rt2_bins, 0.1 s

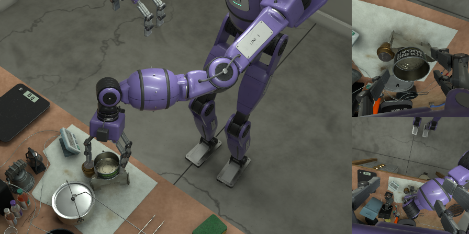R 514 -88 468, 0 0 -100, 0 100 0, 128. L 773 -3 109, 33 17 -93, -44 90 0, 101. Camera 1345 662 1492, -49 -35 -80, -61 79 3

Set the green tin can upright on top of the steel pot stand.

0 128 128 128 128 128 128 0 128 128 129 128 128 128 46
